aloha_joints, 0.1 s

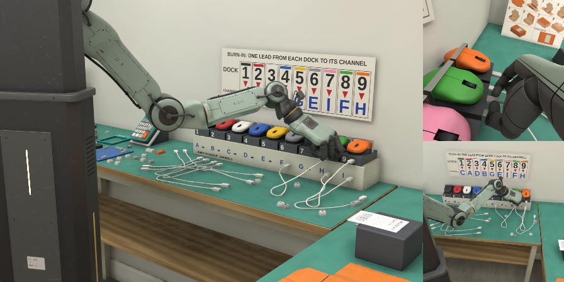R joints 61 32 70 -28 -67 76, 379 -687 84, 31 -27 -91, -59 -81 4, 0, tips 20 43 128, 25 71 131, 8 54 75, -14 52 67. Torso joints 635. Base. Camera -1299 -671 552, 95 20 -24, 21 -98 0
[1.063, 0.563, 1.221, -0.493, -1.163, 1.326, 0.00, 0.020, 0.043, 0.128, 0.025, 0.071, 0.131, 0.008, 0.054, 0.075, -0.014, 0.052, 0.067, 0.635, 0.000, 0.000, 0.000]

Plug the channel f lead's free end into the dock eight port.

[1.063, 0.558, 1.230, -0.491, -1.169, 1.321, 0.02, 0.020, 0.041, 0.128, 0.025, 0.071, 0.131, 0.008, 0.054, 0.076, -0.014, 0.052, 0.066, 0.635, 0.000, 0.000, 0.000]
